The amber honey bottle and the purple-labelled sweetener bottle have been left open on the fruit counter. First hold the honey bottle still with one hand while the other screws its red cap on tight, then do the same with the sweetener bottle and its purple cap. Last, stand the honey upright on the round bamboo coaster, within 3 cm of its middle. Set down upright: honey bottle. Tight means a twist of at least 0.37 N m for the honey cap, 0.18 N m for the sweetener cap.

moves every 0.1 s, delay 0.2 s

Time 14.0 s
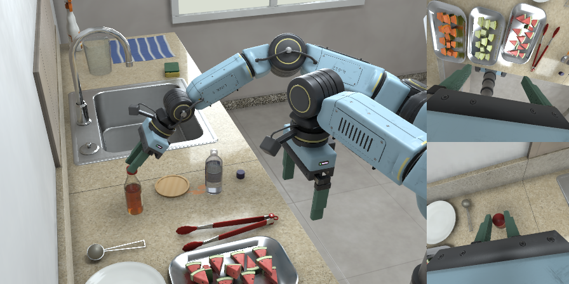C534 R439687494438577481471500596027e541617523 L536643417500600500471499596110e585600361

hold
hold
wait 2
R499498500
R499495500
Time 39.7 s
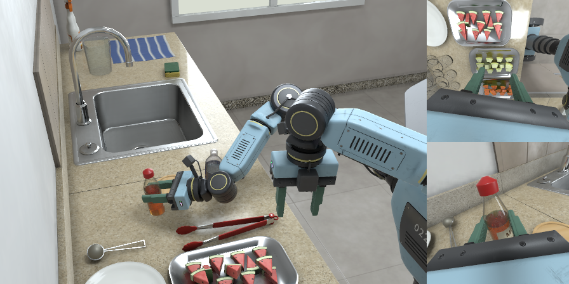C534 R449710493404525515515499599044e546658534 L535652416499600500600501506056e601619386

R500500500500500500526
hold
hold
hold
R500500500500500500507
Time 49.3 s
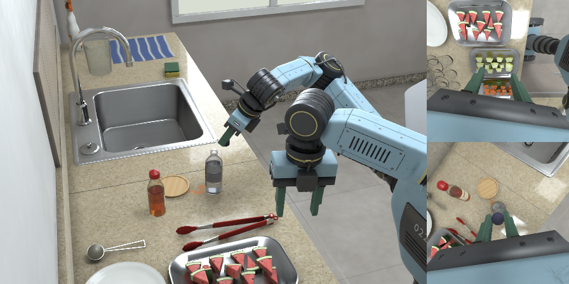C534 R502679516454587520540500592025e575647561 L535652416499600500600501506056e601619386

R489509504e494505499
R495508501e497504500
R498508500
R500506500
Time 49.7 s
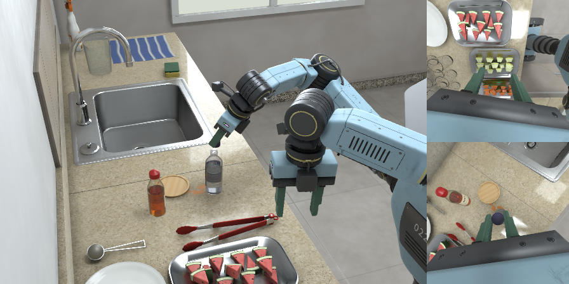C534 R495682518454587519539500592025e573648560 L535652416499600500600501506056e601619386

R500505500
R500504500
hold
hold
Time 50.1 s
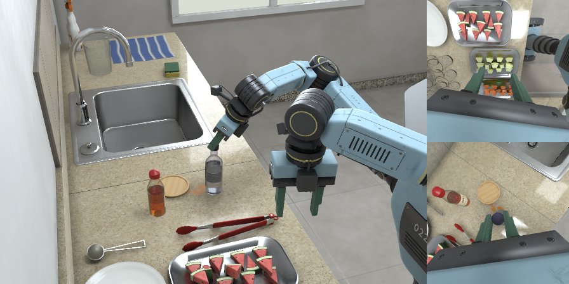C534 R494685518454587519539501592025e572649561 L535652416499600500600501506056e601619386

hold
R500501500
R500502500501500500500
hold
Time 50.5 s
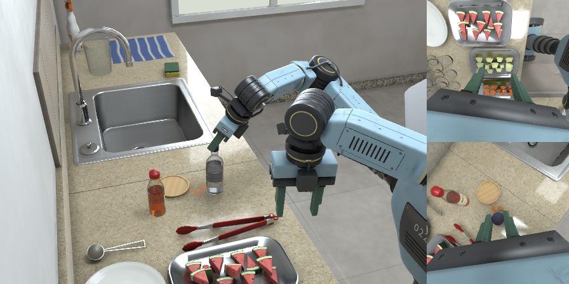C534 R494685518454587519539500592025e572649561 L535652416499600500600501506056e601619386

hold
hold
R500502501
hold
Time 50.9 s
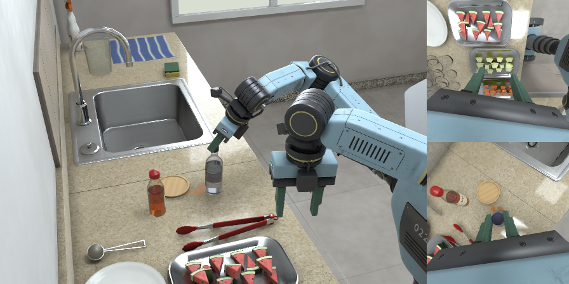C534 R494686518454587520539500592025e572649561 L535652416499600500600501506056e601619386

R500503500
hold
hold
R500503501
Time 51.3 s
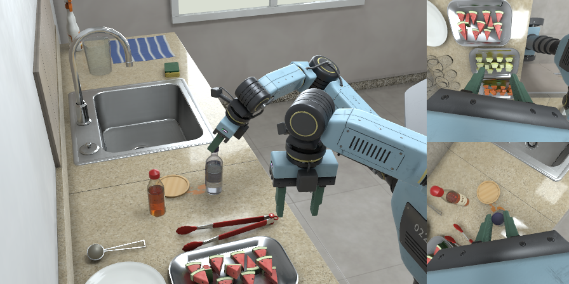C534 R495686518454587520539500592025e572649561 L535652416499600500600501506056e601619386

R500500500500500500500
hold
hold
hold
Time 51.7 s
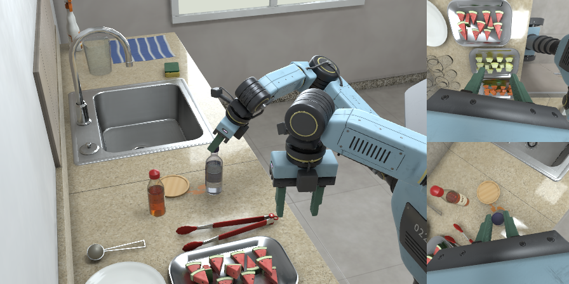C534 R495686518454587520539500592025e572649561 L535652416499600500600501506056e601619386

R500500500500500500525
hold
hold
hold
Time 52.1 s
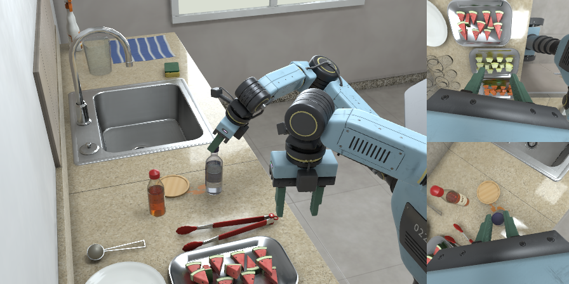C534 R495686518454587520539500592029e572649561 L535652416499600500600501506056e601619386

R500500500500500500526
R500498500
R502494500500499500513
R503487500500497501500
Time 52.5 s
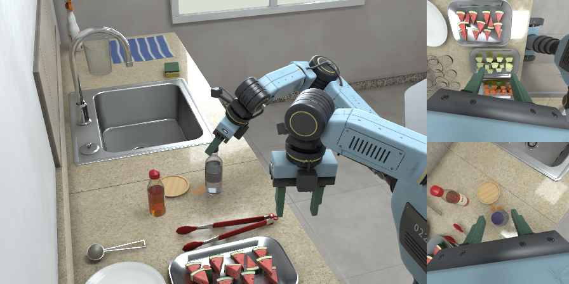C534 R495686518454587520539500592064e572649561 L535652416499600500600501506056e601619386

R503482501501494502500
R501476502501489505500
R500473502502483507504
R499473504502479509500
